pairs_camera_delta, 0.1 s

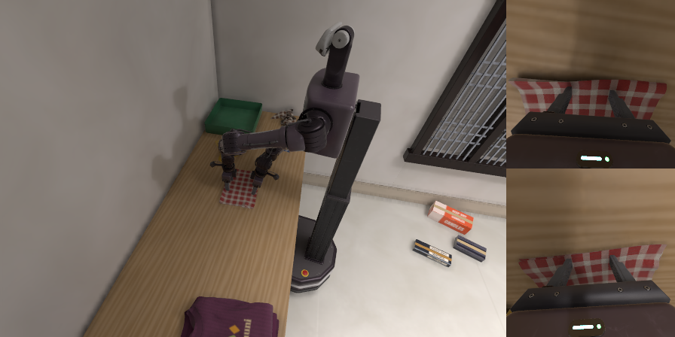R 11 109 1489, -23 66 71, -21 68 -70, 71. L -138 88 1508, -2 71 70, 21 -69 70, 70. Base. Camera 1145, 2 -71 -70

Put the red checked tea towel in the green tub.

R: position x=-1 y=+0 z=+0 grip=-3 | L: position x=+0 y=+0 z=+0 rotation rx=+0.1 ry=+0.0 rz=+0.0 | base forward=+0 left=+0 turn_left=+0.0
